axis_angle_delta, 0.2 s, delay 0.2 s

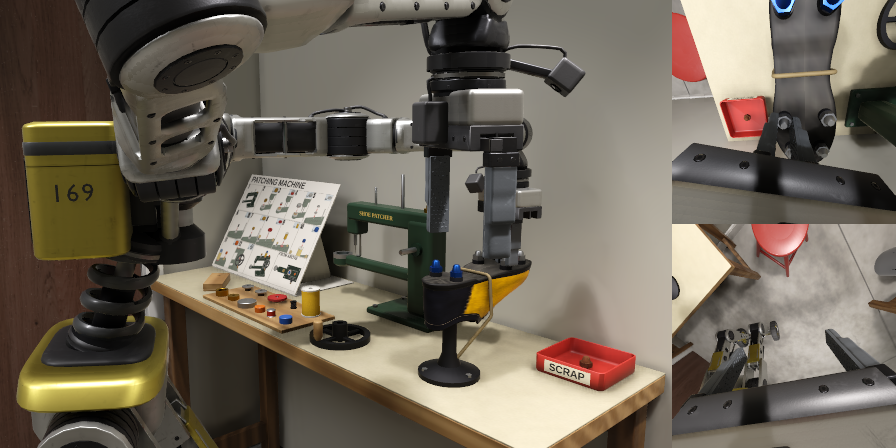R 302 -354 327, 0 0 -100, 0 -100 0, 110. L 584 76 191, 0 0 -100, -16 99 0, 17. Base. Camera 69 -850 426, 22 96 -17, 97 -23 -1

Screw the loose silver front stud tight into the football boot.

right position: 0.0 0.0 0.0
left position: 0.0 0.0 0.0; rotation: 0.00 0.00 -1.00 47.0; gripper: 0.0
base: 0.0 0.0 0.0
